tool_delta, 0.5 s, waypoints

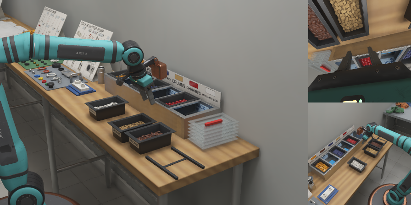R -27 644 1600, 28 94 19, -56 0 83, 48. Camera 782, 0 38 92, 100 1 0

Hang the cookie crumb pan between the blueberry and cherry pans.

R600490507500500500500
